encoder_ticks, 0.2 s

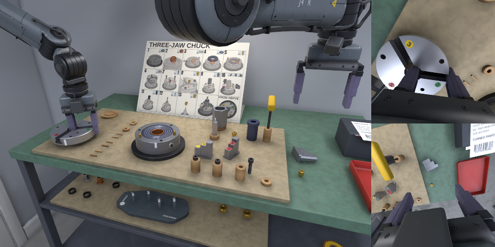R joints -12 -10 35 110 -17 -95 -20, 300 -400 186, 0 0 -100, 0 -100 0, 94. L joints 12 47 -69 92 -38 -43 -46, 236 255 37, 0 0 -100, 52 -86 0, 56. Torso joints 786. Base. Camera -302 -285 382, 85 31 -43, 33 -94 -2
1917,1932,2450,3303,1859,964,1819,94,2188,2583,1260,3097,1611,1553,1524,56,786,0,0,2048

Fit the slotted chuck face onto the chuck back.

1917,1932,2448,3303,1860,964,1821,94,2189,2604,1278,3149,1565,1533,1564,16,786,0,0,2048
